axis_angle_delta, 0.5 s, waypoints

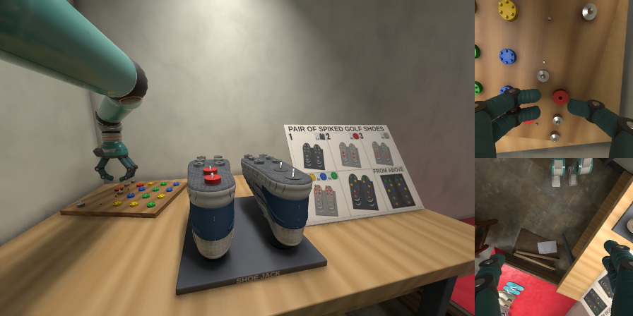R 412 -151 347, 0 0 -100, 1 100 0, 126, tips 0 -75 146, 12 74 147, -12 74 147. L 245 785 61, -1 -1 -100, -75 67 1, 30, tips 0 24 130, 12 -23 131, -12 -23 131. Base. Head 46 11. Camera 171 67 258, 68 70 -19, 72 -70 0

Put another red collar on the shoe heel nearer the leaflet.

right position: 0.0 0.0 0.0; rotation: -0.46 0.88 -0.10 0.1
left position: 0.0 1.7 -1.2; rotation: -0.01 -0.21 0.98 3.5; thumb: 0.0 0.0 0.0; index: 0.0 0.0 0.0; middle: 0.0 0.0 0.0
base: 0.0 0.0 0.0
